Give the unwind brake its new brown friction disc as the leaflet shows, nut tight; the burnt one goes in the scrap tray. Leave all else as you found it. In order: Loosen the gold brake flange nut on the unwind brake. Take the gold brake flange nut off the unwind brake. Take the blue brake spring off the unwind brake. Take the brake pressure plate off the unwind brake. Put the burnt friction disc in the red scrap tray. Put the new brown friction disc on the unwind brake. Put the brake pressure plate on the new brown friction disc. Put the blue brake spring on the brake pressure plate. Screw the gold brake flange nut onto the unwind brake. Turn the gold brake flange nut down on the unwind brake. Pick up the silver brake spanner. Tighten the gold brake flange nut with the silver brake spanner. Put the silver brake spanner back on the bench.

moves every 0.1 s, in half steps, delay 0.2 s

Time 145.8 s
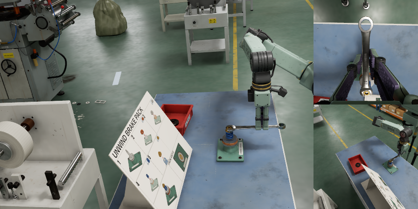C526 R574677540501600502477502403017e587626627

hold
hold
hold
R498498490493498501500
R500498496493496501500
R502498501495494502500
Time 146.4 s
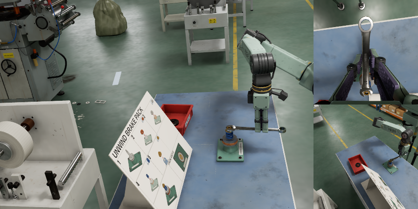C526 R574677537501600502469502405017e586626625

R504500506496492500500
R506500505
R508498502
R511498501
R515498501
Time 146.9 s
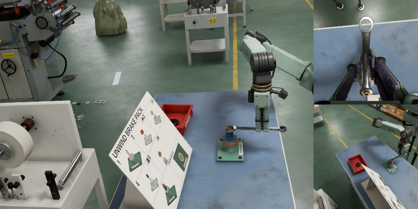C526 R575677538501600500472500404017e587628627

R518500500
R521500499
R521496499
R517490502
R506478510499500502500
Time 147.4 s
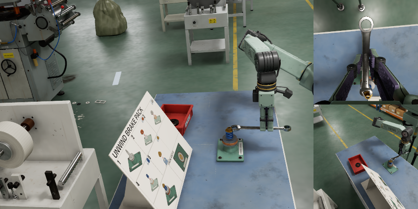C526 R580676538500600500473500404017e588627628

R492470521500500504500
R476476546497502510500
R462490570497502516500
R451504588497502525500
R447510592499502530500
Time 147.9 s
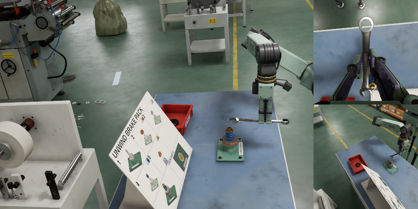C526 R576672547494600498472496404017e595630636

R449514593502502532500
R448516595505502531500
R447518597509504528500
R448516595511504523500
R449516597513504515500
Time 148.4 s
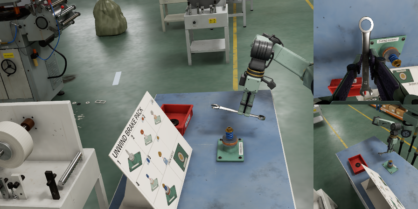C526 R562675572468595499472489405017e613643653

R450518596512504508500
R448518599509506504500
R450516596510506503500
R449516597510504503500
R450518596510504503500
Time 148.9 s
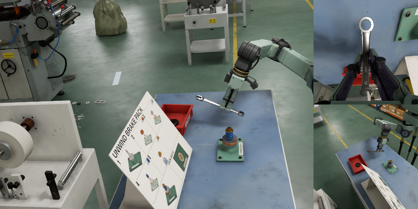C526 R547680599461592509469496405017e626652659

R449518597508504502500
R448518595508504502500
R450518596507504499500
R450516596504504495500
R450516594499504484500
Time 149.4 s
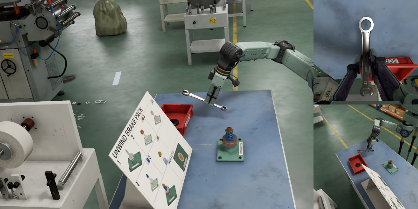C526 R535685622462591516466502406017e630655661

R455516585492502474500
R457516579488502470500
R460518574484502468500
R462524570484502468500
R465532568485502471500
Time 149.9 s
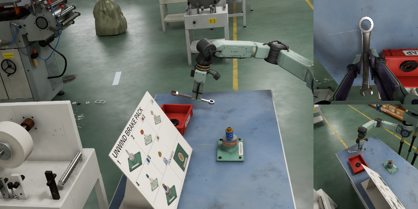C526 R523689644484598508464502407017e619653657

R476544546490500480500
R487550523494500488500
R494542508
R496524503
R498510499
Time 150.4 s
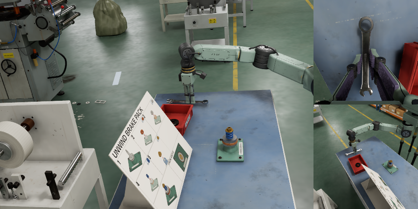C526 R518701654501600500464500407017e606656652

hold
R501502498
hold
R501502498498500499515
hold
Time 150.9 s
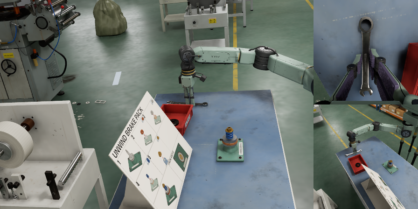C526 R518701654500600500464500407017e607656652

hold
hold
hold
hold
R500478500502500501500
R500452500503500504540
